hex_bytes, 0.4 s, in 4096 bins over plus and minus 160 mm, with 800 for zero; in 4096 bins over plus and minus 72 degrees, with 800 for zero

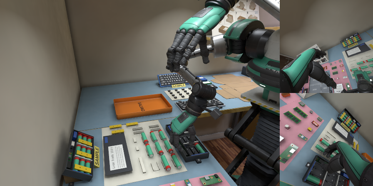R 162 466 538, 23 97 6, -95 24 -19, 26, tips 15 26 125, 24 68 126, 6 67 125, -10 41 61, -22 40 56. L 126 122 458, 0 100 0, 90 0 44, 96, tips 15 12 123, 21 -106 124, 4 -106 125, -13 -107 122, -28 -104 102. Base. Camera 531, -1 41 91, 100 3 0

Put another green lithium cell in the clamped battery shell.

8E5B7780D6CE8087E3B9A8008008007F37FA8008008008008018018217F880380E800800800800800800000800800800800800800800800800800800800800800800800800800
